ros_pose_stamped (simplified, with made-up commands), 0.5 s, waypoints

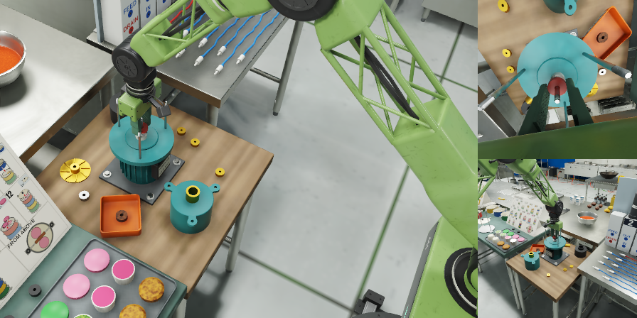R 920 2 176, 0 0 -100, 0 100 0, 31. Base. Camera 417 723 1190, 19 -59 -78, -88 -45 12
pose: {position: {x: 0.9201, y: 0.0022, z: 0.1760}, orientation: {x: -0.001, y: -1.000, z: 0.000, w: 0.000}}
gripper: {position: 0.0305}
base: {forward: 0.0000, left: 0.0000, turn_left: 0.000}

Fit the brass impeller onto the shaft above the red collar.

pose: {position: {x: 0.9201, y: 0.0022, z: 0.1774}, orientation: {x: -0.001, y: -1.000, z: 0.001, w: 0.001}}
gripper: {position: 0.0407}
base: {forward: 0.0000, left: -0.0001, turn_left: 0.000}
